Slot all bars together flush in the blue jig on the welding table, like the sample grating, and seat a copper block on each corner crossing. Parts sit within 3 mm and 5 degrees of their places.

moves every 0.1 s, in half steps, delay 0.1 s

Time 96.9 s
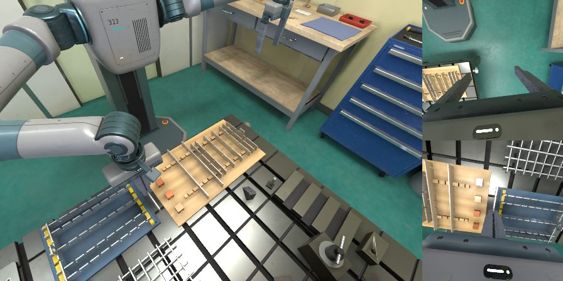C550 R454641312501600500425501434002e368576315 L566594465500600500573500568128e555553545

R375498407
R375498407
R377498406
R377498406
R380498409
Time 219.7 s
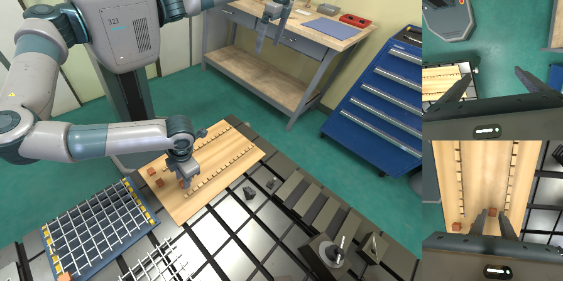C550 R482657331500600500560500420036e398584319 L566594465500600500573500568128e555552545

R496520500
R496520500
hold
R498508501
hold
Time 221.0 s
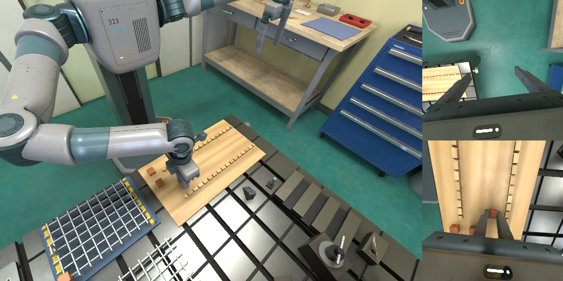C550 R482660331500600500560500420023e398586320 L566594465500600500573500568128e555552545

R497452499
R493434499
R480416494
R463410486
R437424476
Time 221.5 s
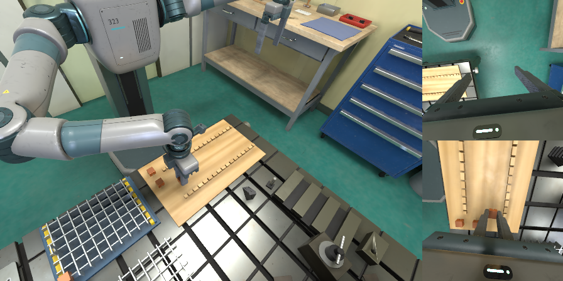C550 R480648330500600500560500420023e395580318 L566594465500600500573500568128e555552546

R410448466500498500500
R387472454
R371486448500496500500
R364494445
R359496445
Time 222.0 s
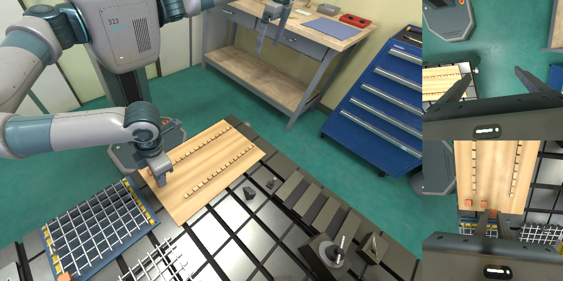C550 R460642321501600500562499421023e374577315 L566594465500600500573500568128e555552546

R359498445501498502500e364490504
R357498446501496502500
R357498446
R359498445500496500500
R359498445
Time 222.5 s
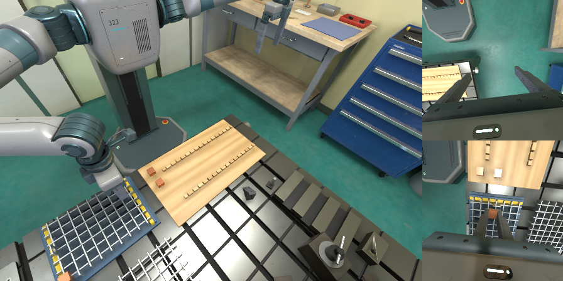C550 R432642310500600500563500423023e347575317 L566594465500600500573500568128e555553545

R359498445
R359498445500498500500
R359498445500496500500
R359498445e398490546
R364500447e407488546
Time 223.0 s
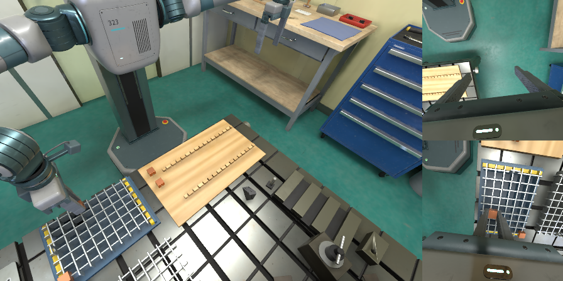C550 R408642300501600500565500424023e328575323 L566594465500600500573500568128e555553545

R378504454499498503500
R400512462499498503500
R431524474
R460534485
R481540493
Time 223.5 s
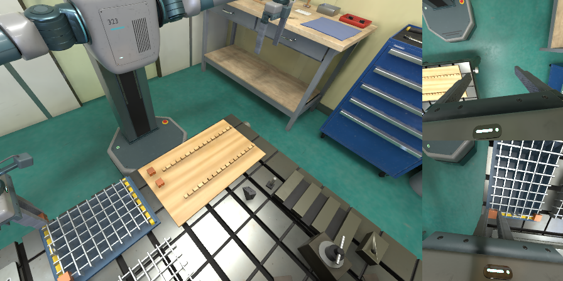C550 R387645292500600500566500425023e312574332 L566594465500600500573500568128e555552545

R491538500
R496530502
R499520503
R499510503499500498500
hold
